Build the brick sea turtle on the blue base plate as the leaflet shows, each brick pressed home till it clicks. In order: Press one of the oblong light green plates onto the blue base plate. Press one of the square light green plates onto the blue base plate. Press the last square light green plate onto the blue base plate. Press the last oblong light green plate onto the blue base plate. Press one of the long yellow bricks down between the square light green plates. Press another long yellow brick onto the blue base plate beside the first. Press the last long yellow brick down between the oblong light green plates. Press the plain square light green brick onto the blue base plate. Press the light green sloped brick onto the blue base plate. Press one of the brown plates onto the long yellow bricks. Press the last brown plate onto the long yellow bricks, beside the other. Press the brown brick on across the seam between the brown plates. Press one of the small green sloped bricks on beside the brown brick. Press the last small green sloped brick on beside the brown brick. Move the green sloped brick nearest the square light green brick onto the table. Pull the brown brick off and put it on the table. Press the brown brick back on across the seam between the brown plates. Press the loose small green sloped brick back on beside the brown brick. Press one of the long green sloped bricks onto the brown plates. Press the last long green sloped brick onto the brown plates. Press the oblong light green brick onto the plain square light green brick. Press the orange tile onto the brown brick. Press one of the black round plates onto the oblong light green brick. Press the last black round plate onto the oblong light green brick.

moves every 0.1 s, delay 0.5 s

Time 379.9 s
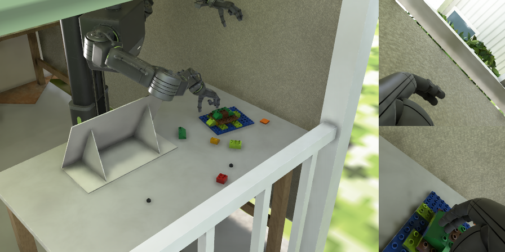C533 R523749671504600501587496549069t513499604i520580605m505581609r492534555l482533550e481680590 L551679738543587474425550544075t512505604i520417606m505417605r492466555l482468550e457646807

R488449440
R488449440501501499500
R488449440502503497500
R487450440503507495500
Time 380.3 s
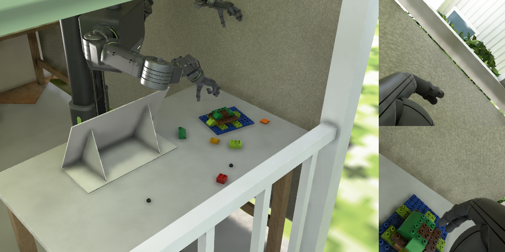C533 R521727656504600501587496549069t513499604i520580605m505580606r492534555l482533550e472661576 L551679738543587474425550544078t512506604i519415606m505416605r492466555l482468550e457646807

R487451439504511492500
R487451440505514489500
R486452441505515487500
R486453442505516486500
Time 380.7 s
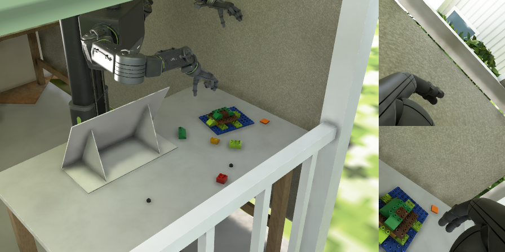C533 R517709635506600502588494548069t513499604i520580605m505580605r492534555l482533550e451651562 L551679738543587474425550544077t512506604i519415606m505416605r492466555l482468550e457645807

R486453442504517485500
R487453442503517485500
R487453442502517485500
R487454441502515486500e463519506
